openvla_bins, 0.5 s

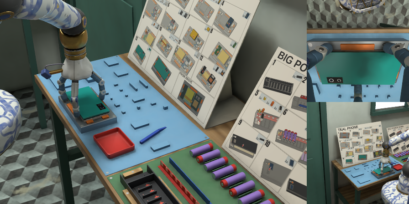R -217 -1 1267, 0 86 52, 2 -52 86, 108, tips 0 -60 147, 52 29 147, -57 33 146. Base. Camera 717, 0 -85 -53

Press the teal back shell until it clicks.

128 128 128 128 128 128 219 128 122 128 133 131 128 125 130 128 128 128 128
